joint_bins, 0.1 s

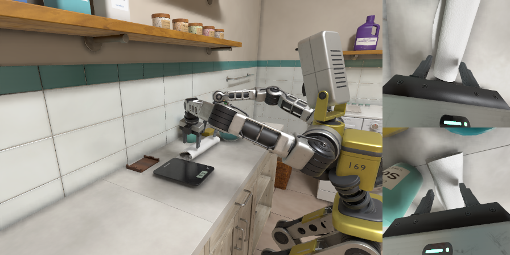R joints 112 11 -117 53 -53 73 -60, 600 -60 73, 14 22 -97, -98 -7 -16, 62. L joints 114 22 -115 65 -60 72 -51, 588 119 73, 17 -20 -96, -98 -6 -16, 65. Torso joints 241. Base. Camera -21 938 463, 57 -77 -29, -80 -59 -1

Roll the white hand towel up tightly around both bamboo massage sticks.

127 128 128 128 128 127 128 223 128 127 127 128 127 128 128 223 128 128 128 128
